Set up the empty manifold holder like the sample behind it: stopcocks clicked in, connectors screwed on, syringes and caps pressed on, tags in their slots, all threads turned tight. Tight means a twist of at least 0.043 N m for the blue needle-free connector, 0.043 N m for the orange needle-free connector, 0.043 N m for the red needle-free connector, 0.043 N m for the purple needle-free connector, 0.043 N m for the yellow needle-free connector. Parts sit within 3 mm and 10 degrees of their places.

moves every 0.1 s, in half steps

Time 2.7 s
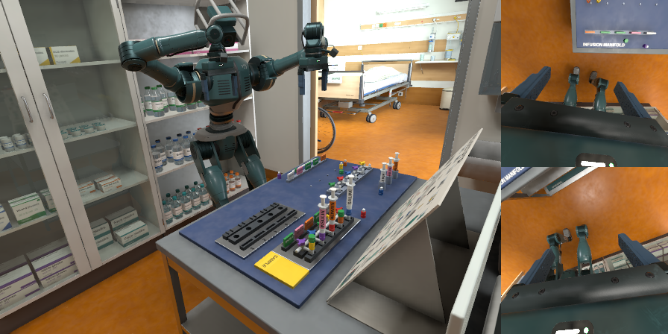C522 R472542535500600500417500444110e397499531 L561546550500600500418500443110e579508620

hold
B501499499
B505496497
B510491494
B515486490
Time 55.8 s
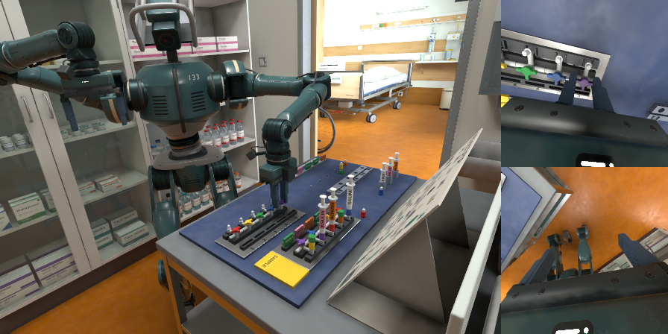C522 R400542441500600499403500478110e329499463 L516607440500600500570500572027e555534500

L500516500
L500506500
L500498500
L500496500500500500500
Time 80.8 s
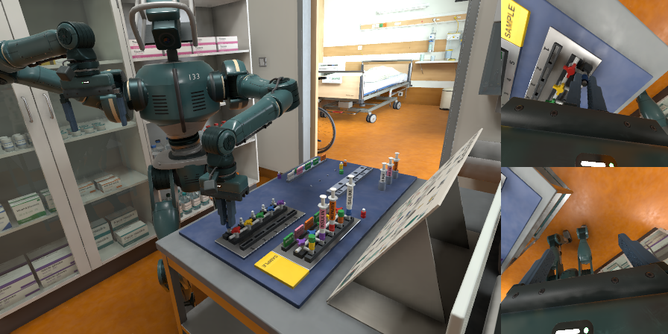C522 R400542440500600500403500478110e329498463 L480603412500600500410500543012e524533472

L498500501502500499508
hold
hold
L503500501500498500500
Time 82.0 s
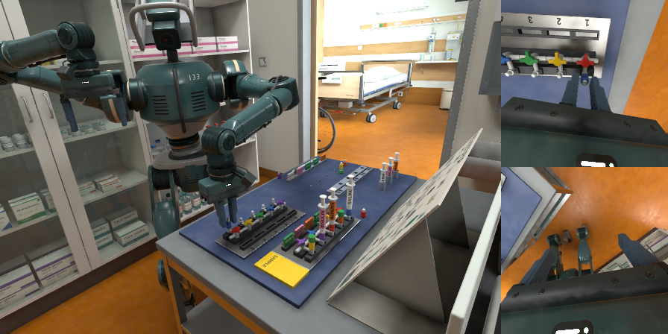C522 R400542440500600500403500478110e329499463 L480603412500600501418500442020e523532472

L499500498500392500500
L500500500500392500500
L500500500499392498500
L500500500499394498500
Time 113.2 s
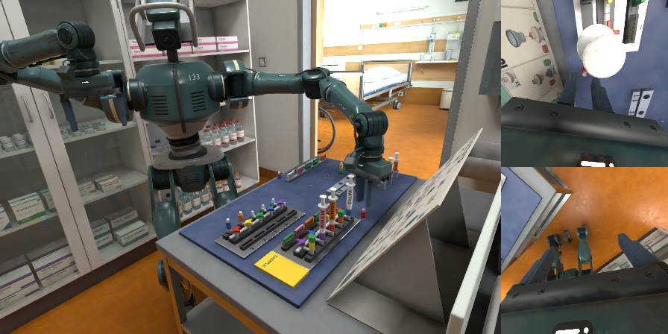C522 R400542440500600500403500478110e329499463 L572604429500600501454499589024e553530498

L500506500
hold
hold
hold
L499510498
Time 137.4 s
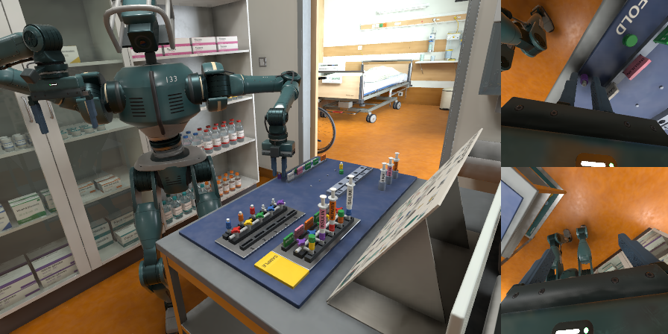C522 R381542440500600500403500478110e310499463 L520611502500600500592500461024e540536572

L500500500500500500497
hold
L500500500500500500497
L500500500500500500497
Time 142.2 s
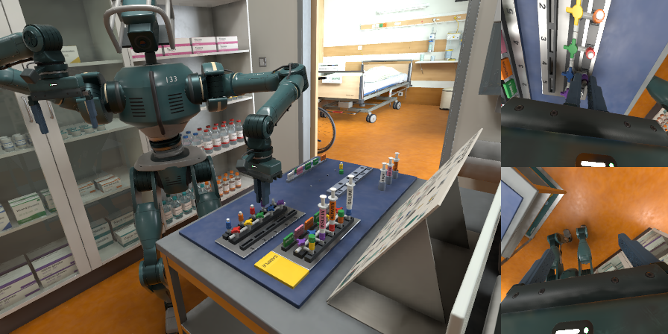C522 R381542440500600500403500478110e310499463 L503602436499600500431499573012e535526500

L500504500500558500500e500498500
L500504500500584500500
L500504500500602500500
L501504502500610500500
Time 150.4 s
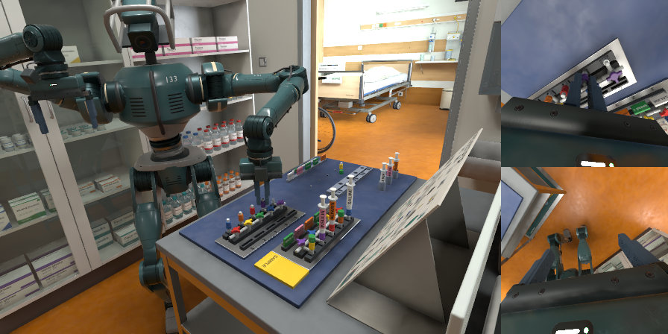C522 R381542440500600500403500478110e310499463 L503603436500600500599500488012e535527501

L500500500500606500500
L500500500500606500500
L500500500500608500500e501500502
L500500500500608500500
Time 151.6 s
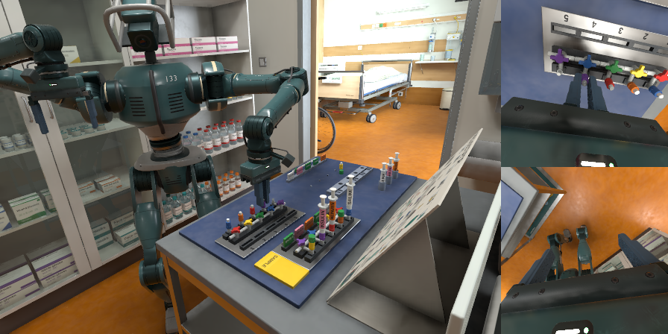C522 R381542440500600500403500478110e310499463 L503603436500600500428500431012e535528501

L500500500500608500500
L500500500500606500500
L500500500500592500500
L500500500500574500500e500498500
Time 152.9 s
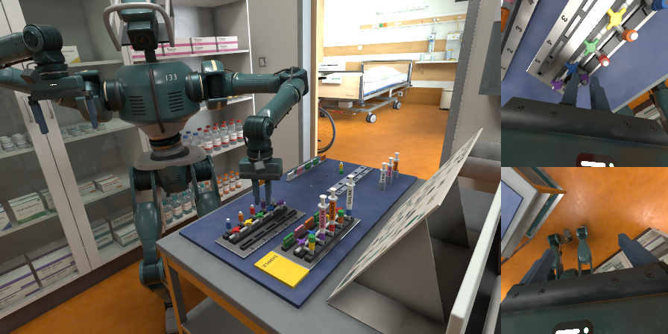C522 R381542440500600500403500478110e310498463 L503603436500600500404500527020e535529501

L500492500
L501482502
L506470506500498500500
L518468517500488500500
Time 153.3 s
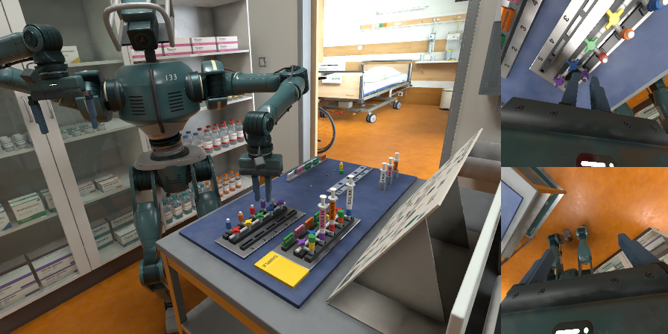C522 R381542440500600500403500478110e310498463 L504599437500600500404500526020e536527502

L536476538500474500500
L557486556500458500500
L572492573500442500500
L581494581502426499504
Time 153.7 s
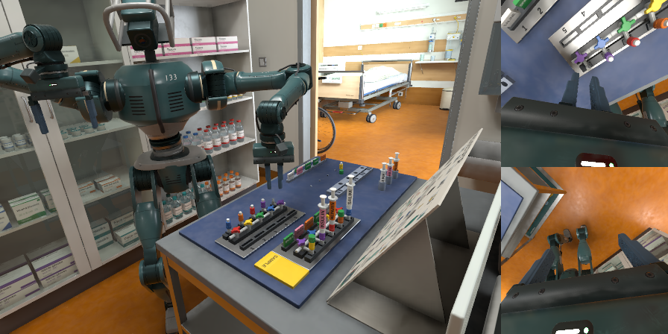C522 R381542440500600500403500478110e310498463 L513596446500600500400500504020e542526516

L585494584502416499500
L582496583500410500500
L580498582500406500500
L578500579500406500500
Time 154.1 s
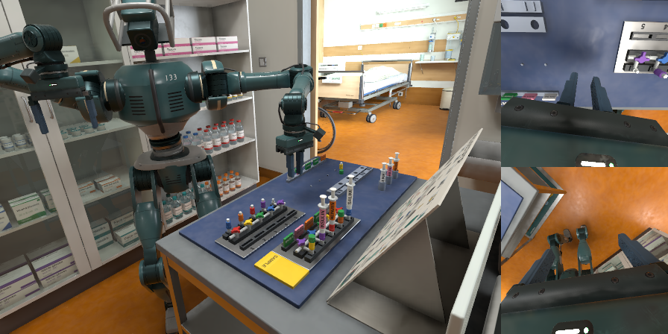C522 R381542440500600500403500478110e310498463 L532595466500600500423500437024e547529538

L574502576500408500500
L573502574502406499500
L573500574502406499500
L576500575500406500500
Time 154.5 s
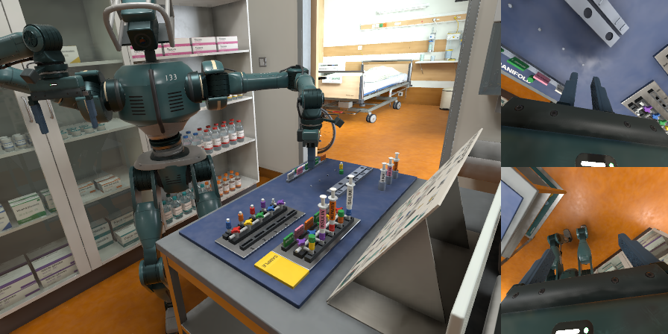C522 R381542440500600500403500478110e310498463 L548595482500600500481500402024e545531556

L577504577500406500500e481514567
L577506577500408500500e480516560
L577506577500414500500e481516553
L576508575500422500500
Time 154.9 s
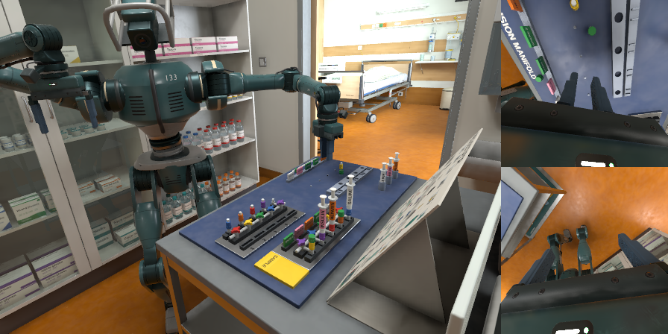C522 R381542440500600500403500478110e310498463 L562595497500600500539500408024e541534569

L571514571502430499500
L563518564502444499500
L553520553500456500500
L539522540500468500500
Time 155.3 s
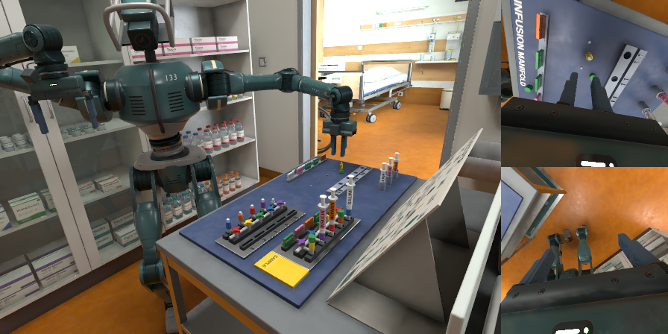C522 R381542440500600500403500478110e310498463 L576598511500600501577501436024e539534575

L527526526501478497500
L514524513501488497500e497506504
L506516503
L502508499
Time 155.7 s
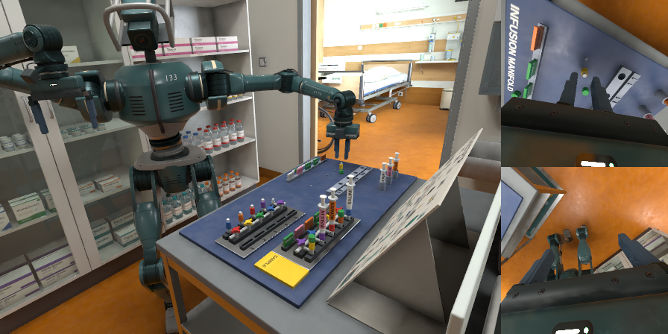C522 R381542440500600500403500478110e310498463 L582604517501600501586500448024e538535576

hold
hold
L500500500
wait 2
L498512501
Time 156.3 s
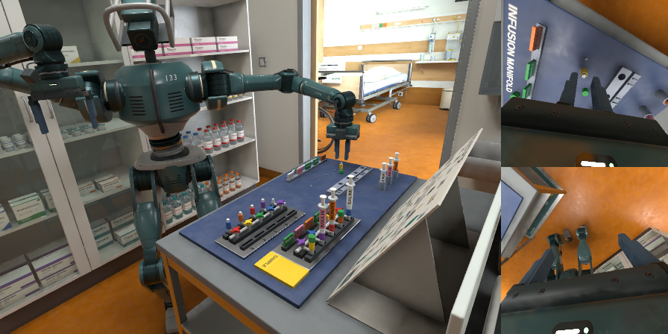C522 R381542440500600500403500478110e310498463 L582604516501600501585500448024e538535576

L497524499
L497532499501500502500
L499530498
L500522500
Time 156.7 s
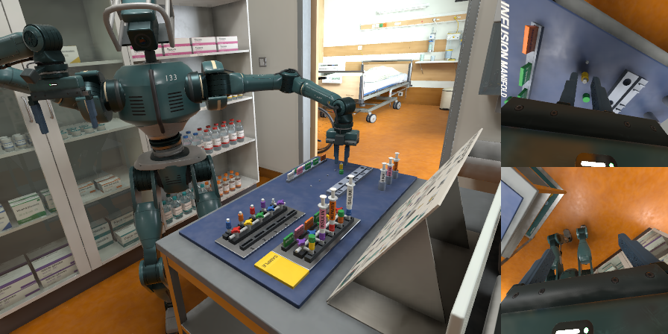C522 R381542440500600500403500478110e310498463 L581610516500600501585501448024e539535574

L500512500
hold
hold
L500500500500500500497
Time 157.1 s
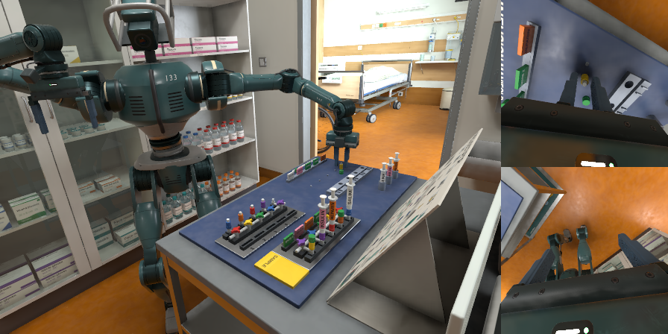C522 R381542440500600500403500478110e310498463 L581611516500600501585501448024e539534574

hold
L500500500500500500497
hold
L500500500500500500497
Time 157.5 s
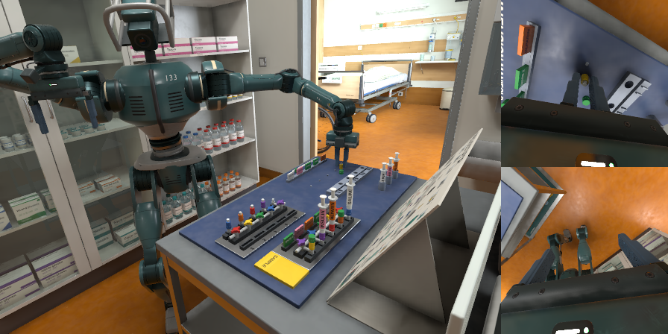C522 R381542440500600500403500478110e310498463 L581611516500600501585501448018e539534574

hold
L500500500500500500497
hold
L500500500500500500497
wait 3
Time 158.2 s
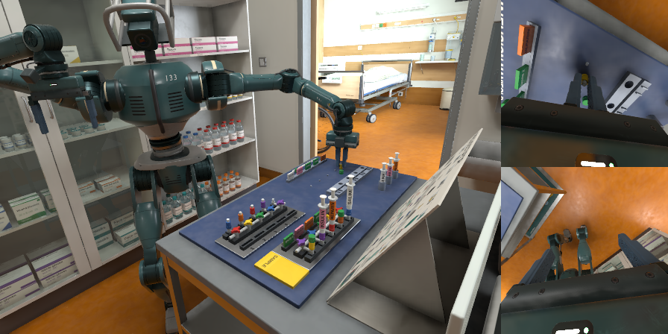C522 R381542440500600500403500478110e310498463 L581611516500600501585501448012e539534574

L500494500
L499484498500498500500
L494466494500488500500
L485450485500476500500
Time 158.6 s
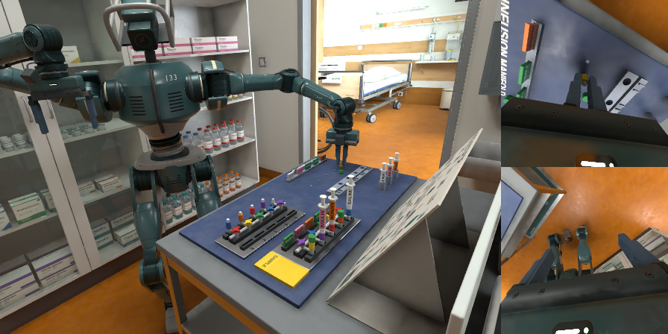C522 R381542440500600500403500478110e310498463 L581609516500600501586501449012e539534574

L463444465500456500500e497504504
L443446444500438500500e504502491
L430456426500420500500e510500477
L422470421500410500500
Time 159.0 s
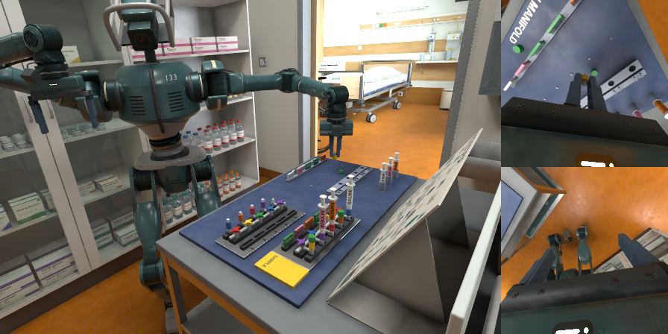C522 R381542440500600500403500478110e310498463 L570597505500600501600500491012e540535573

L422480421500404500500
L425488426500404500500
L428494427500402500500
L429496429500402500500
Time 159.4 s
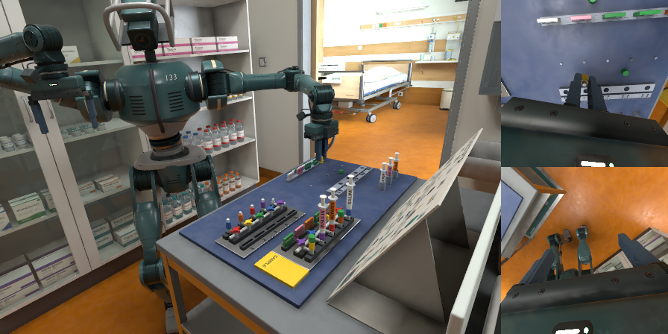C522 R381542440500600500403500478110e310498463 L556594490500600500587499550012e544532562

L430498428500402500500
L430500428498402501500
L428502427498402501500
L427500426500402500500e504484417
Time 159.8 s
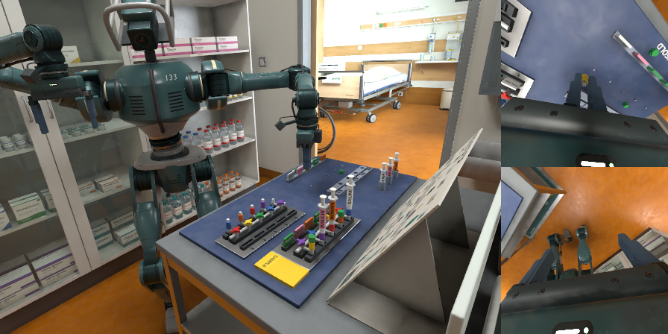C522 R381542440500600500403500478110e310498463 L541594475500600500533500594012e547530547

L427502426500404500500e498482411
L426502424498406501500e493482409
L428504427498416501500
L432506432500428500500
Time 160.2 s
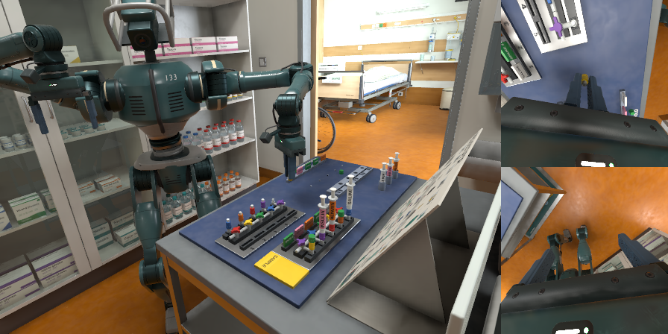C522 R381542440500600500403500478110e310498463 L524594457500600500460500591012e545526527

L439508440500442500500
L448510448500456500500
L462514461498468501500
L474516473498480501500
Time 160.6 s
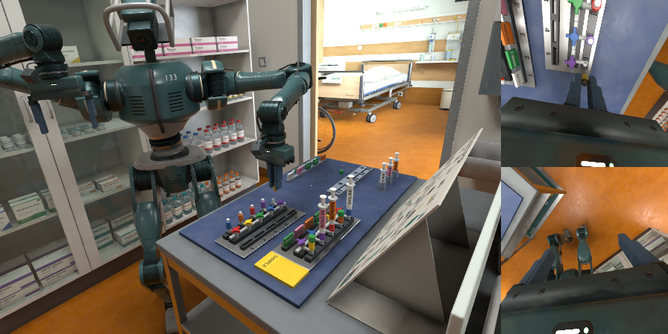C522 R381542440500600500403500478110e310498463 L513596447500600501433499574012e541526513

L488516486500490500500
L495510496
L500506500
hold
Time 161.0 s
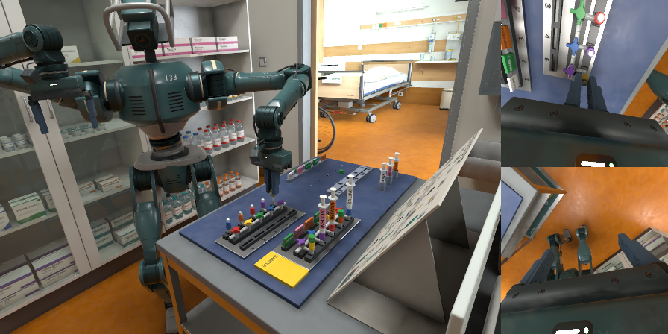C522 R381542440500600500403500478110e310498463 L511599444500600501428500569012e540527510

hold
hold
L500504500
L500508500
L500512500
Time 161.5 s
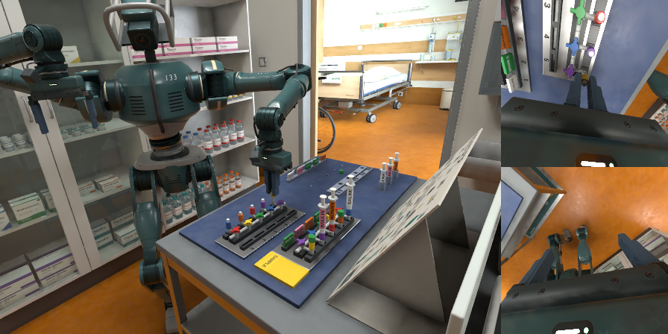C522 R381542440500600500403500478110e310498463 L511600444500600500428500569012e540527510

L500512500
L500512500
L500512500500504500500
L500508500500528500500
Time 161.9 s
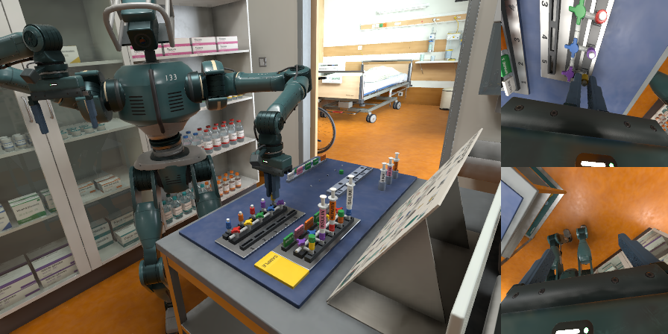C522 R381542440500600500403500478110e310498463 L511602444500600500429500570012e540528510

L500504500500558500500
L500504500500584500500e499498498
L500504500500602500500
L500504500500610500500
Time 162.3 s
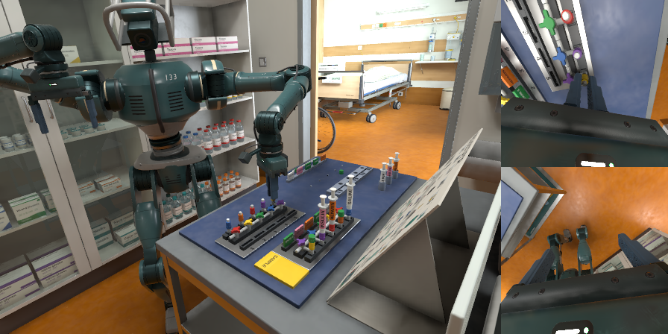C522 R381542440500600500403500478110e310498463 L511602444500600500467500594012e540528510

L500504500501610502500
L500504500501610502500e500498500
L500504500500612500500
L500504500498612501500
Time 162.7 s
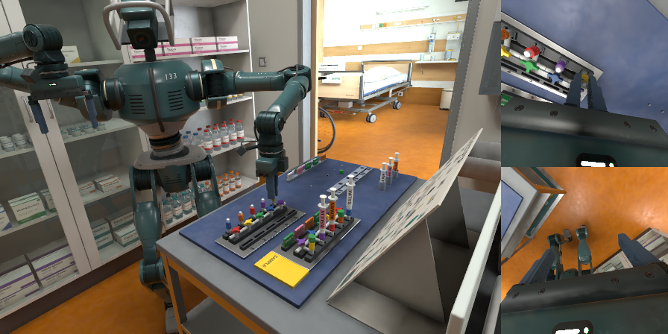C522 R381542440500600500403500478110e310497463 L511602444500600501554500584012e540528510

L500504500500612500500
L500504500500610500500
L500504500500612500500e498494501
L500502500500612500500
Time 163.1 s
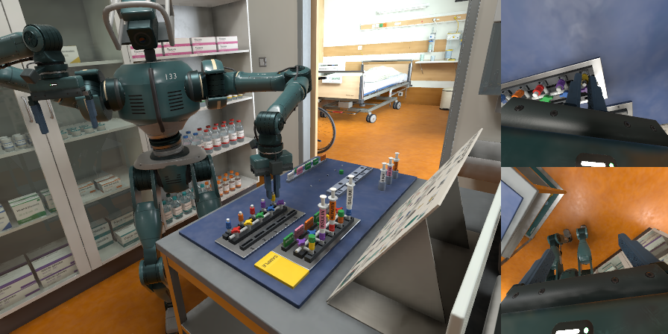C522 R381542440500600500403500478110e310498463 L511603444500600500598500520012e540528510

L500502500500610500500
L500502500500612500500
L500502500500610500500
L499502498501610502500e500498500
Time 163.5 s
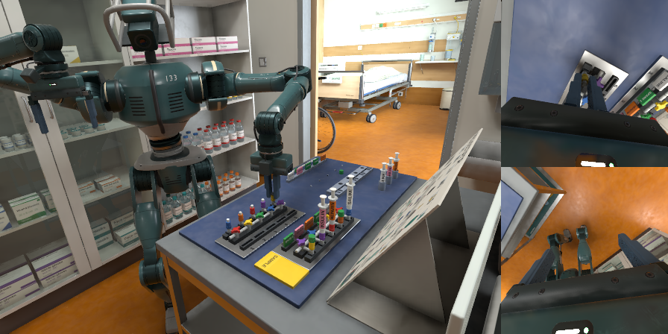C522 R381542440500600500403500478110e310498463 L511603444500600500582500442012e540528510

L499502498501608502500
L500502500498610501500
L500502500498610501500
L500502500500610500500e498498496
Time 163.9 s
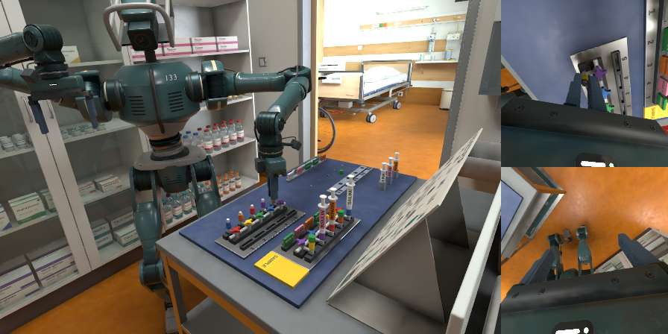C522 R381542440500600500403500478110e310498463 L511603444500600500525500403012e540528510

L500502500500610500500
L500502500500610500500
L500502500500610500500
L500502500500610500500
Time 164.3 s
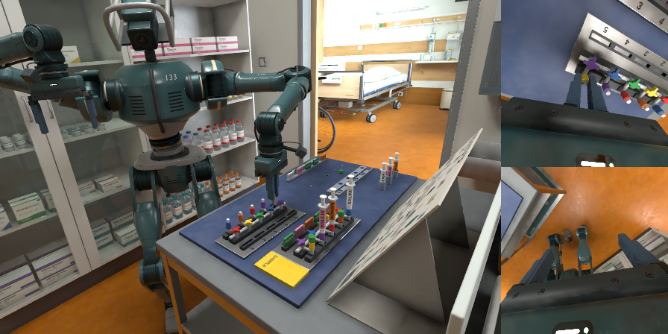C522 R381542440500600500403500478110e310498463 L511603444500600500439500421012e540528510

L500500500500608500500e498496496
L500500500500610500500
L500500500500608500500
L500500500500594500500
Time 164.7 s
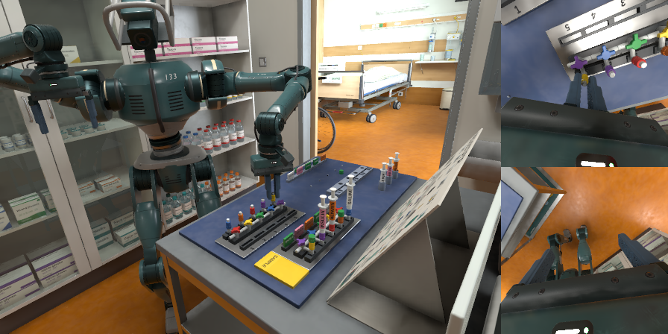C522 R381542440500600500403500478110e310498463 L511603444500600500401500487012e540528510

L500500500500576500500
L500500500500544500500
L500500500500516500500
hold
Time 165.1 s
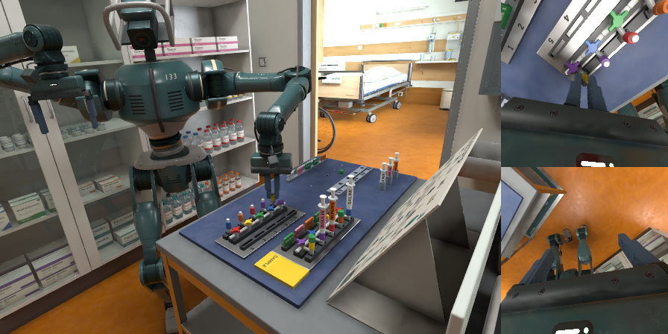C522 R381542440500600500403500478110e310498463 L511603444500600500403500523012e540529510

hold
L500500500500500500507
hold
hold
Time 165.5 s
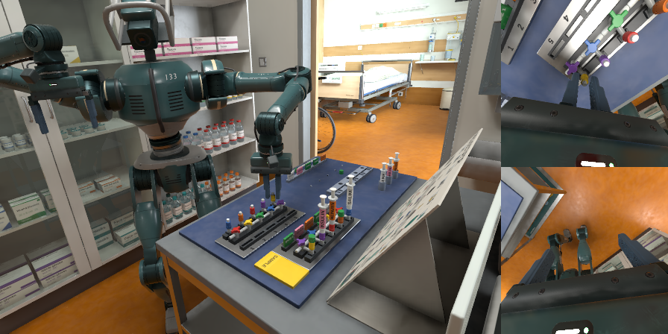C522 R381542440500600500403500478110e310498463 L511603444500600500403500524019e540529510

hold
L500500500500494500500
L500500500500470500500
Re501500502 L500500500500444500500e499494498
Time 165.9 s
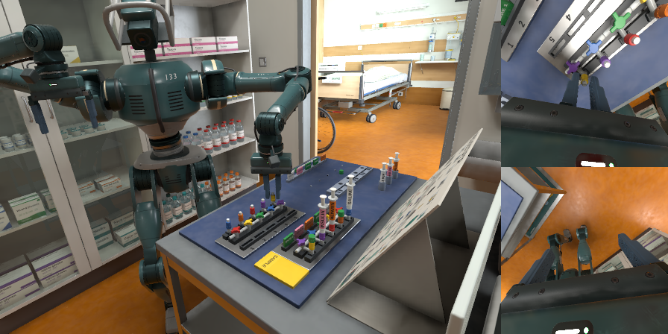C522 R381542440500600500403500478110e310498463 L511603444500600500401500515019e540529510

L500500500500418500500
L500498500500402500500
L501500502500394500500
L500502500500392500500
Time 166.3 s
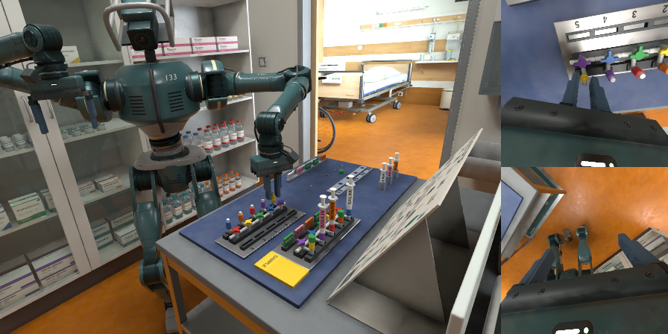C522 R381542440500600500403500478110e310498463 L511603444500600500413500450019e540528510

L500500500500394500500e498496496
L500500500500394500500
L500500500500392500500
L500502500500392500500
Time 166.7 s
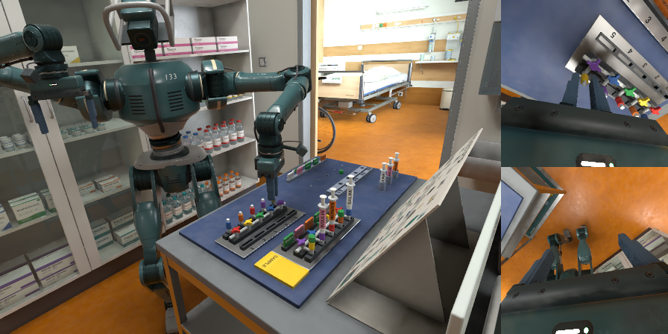C522 R381542440500600500403500478110e310497463 L511603444500600500475500403019e540528510

Re501500502 L500498500500394500500e500496500
L500498500500392500500
L500500500500392500500
L500502500500392500500
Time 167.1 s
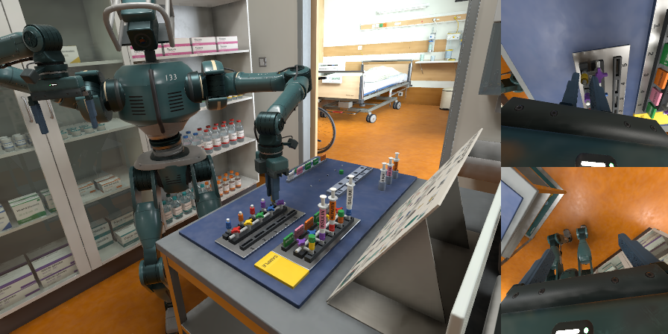C522 R381542440500600500403500478110e310497463 L511603444500600500550500413019e540528510

L500500500500392500500
L500500500500394500500e499496498
Re501504497 L500500500500392500500
L500500500500392500500
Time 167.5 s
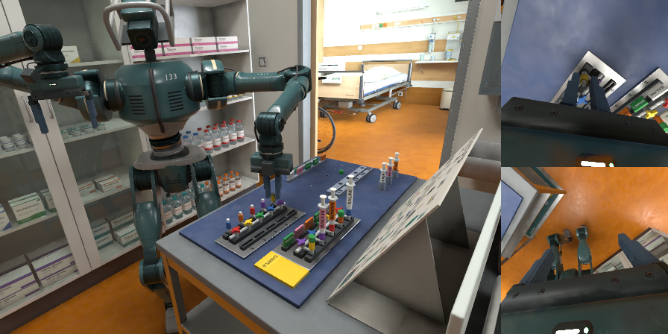C522 R381542440500600500403500477110e310497463 L511603444500600500597500475019e540528510

L498500501500392500500e499500498
L500500500500394500500
L500500500500394500500
L500500500500394500500
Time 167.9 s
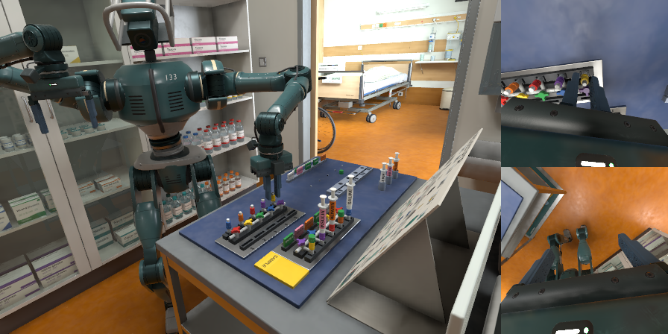C522 R381542440500600500403500478110e310498463 L511603444499600500586500551019e540528510

L500500500500408500500e498496496
L500500500500426500500
L500500500500456500500
hold
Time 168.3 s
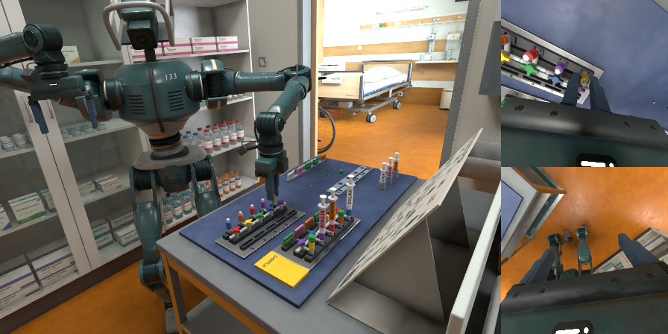C522 R381542440500600500403500478110e310498463 L511603444500600500548500588019e540528510

L500500500
L500500500500500500497
hold
L500500500500500500497
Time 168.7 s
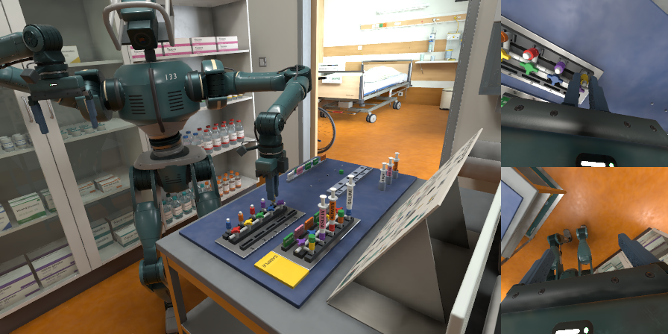C522 R381542440500600500403500478110e310498463 L511603444500600500547500588016e540528510

hold
L500500500500500500497
hold
L500500500500506500500
L500500500500530500500
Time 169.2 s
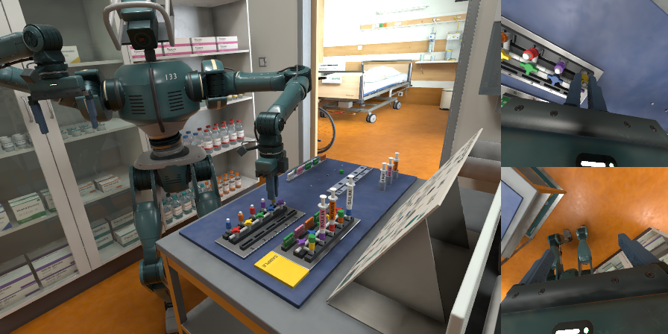C522 R381542440500600500403500478110e310498463 L511603444500600500548500588012e540528510

L500500500500556500500
L500500500500582500500
L500500500500600500500
Re501500502 L500500500500606500500e499496498
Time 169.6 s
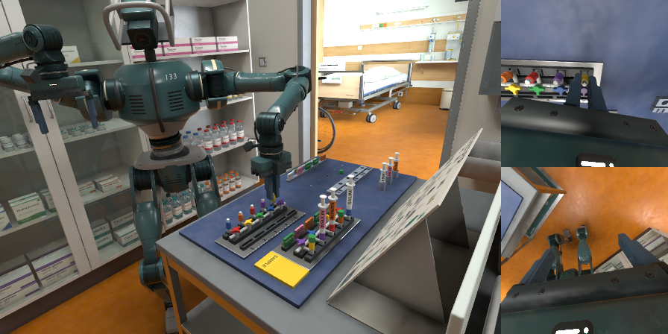C522 R381542440500600500403500478110e310498463 L511603444500600500587500549012e540528510

L500500500500606500500
L500500500500608500500
L500500500500608500500
L500500500500608500500e499498498
